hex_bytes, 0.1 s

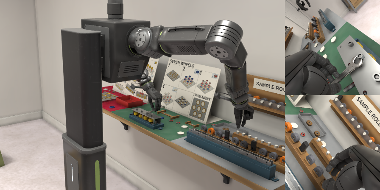R 397 489 1332, 0 100 0, 60 0 80, 16, tips 12 25 104, 20 54 105, 5 54 106, -8 33 55, -18 33 50. L 70 573 1793, 10 99 3, -66 5 75, 6, tips 13 -30 104, 20 -49 104, 5 -48 105, -8 -35 47, -17 -32 45. Base. Camera 640, 0 27 96, 100 -1 0

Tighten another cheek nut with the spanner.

800800800800800800CC08008008008008008008008008008008008008008008007FA80C7C87FD8027E5FFF800800800800800800800800800800800800800800800800800800
